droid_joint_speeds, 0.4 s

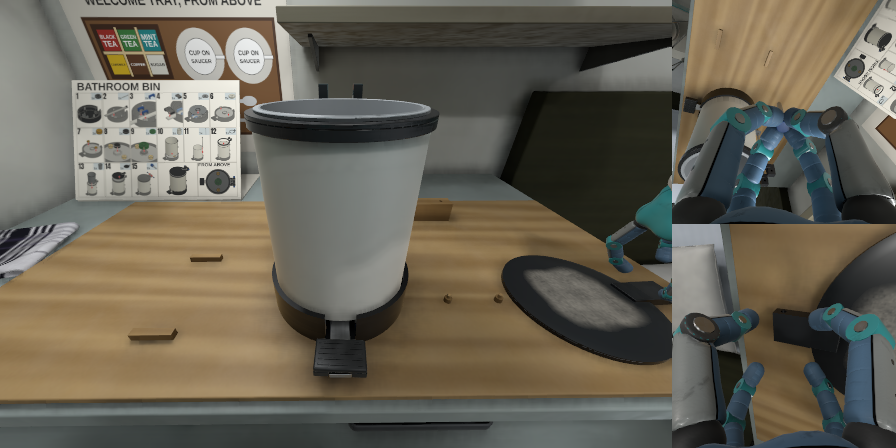R joints 60 76 -80 111 67 -82 6, 400 -435 55, 2 -33 -94, 67 70 -23, 56, tips 0 -35 123, 35 0 123, 0 35 123, -34 0 123. L joints 115 78 -85 111 -69 89 127, 422 271 387, 22 0 -98, 33 94 8, 5, tips 0 9 122, 10 0 122, 0 -10 122, -9 0 122. Torso joints 517. Base. Head 0 32. Camera 166 0 273, 85 0 -52, 0 -100 0

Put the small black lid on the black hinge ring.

[-0.06, -0.04, -0.10, -0.13, -0.09, 0.15, -0.03, 0.55, 0.000, 0.000, 0.000, 0.000, 0.000, 0.000, 0.000, 0.000, 0.000, 0.000, 0.000, 0.000, 0.00, 0.00, 0.00, 0.00, 0.00, 0.00, 0.00, 1.00, 0.000, 0.000, 0.000, 0.000, 0.000, 0.000, 0.000, 0.000, 0.000, 0.000, 0.000, 0.000, 0.001, 0.000, 0.000, 0.000, 0.00, 0.00]
